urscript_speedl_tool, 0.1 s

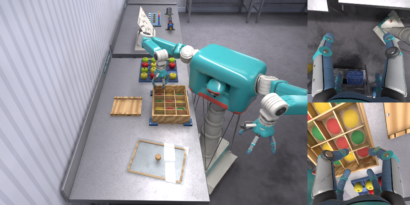R 41 916 1201, 0 100 -1, -39 1 92, 61, tips 0 -37 123, 37 0 123, 0 37 123, -38 0 123. L 436 772 604, -1 100 0, -74 0 68, 126, tips 0 73 123, 73 0 123, 0 -73 123, -73 0 123. Base. Camera 1067, 0 67 74, 100 0 0

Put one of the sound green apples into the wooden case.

speedl(in_tool([0.000, 0.000, 0.000, 0.00, 0.00, 0.00]), a=5) # right
rq_move(131) # right
set_thumb([0.000, 0.000, 0.000]) # right
set_index([0.000, 0.000, 0.000]) # right
set_middle([0.000, 0.000, 0.000]) # right
set_ring([0.000, 0.000, 0.000]) # right
speedl(in_tool([0.000, 0.000, 0.000, 0.00, 0.00, 0.00]), a=5) # left
rq_move(0) # left
set_thumb([0.000, 0.000, 0.000]) # left
set_index([0.000, 0.000, 0.000]) # left
set_middle([0.000, 0.000, 0.000]) # left
set_ring([0.000, 0.000, 0.000]) # left
set_base([-0.038, 0.027, -0.63])
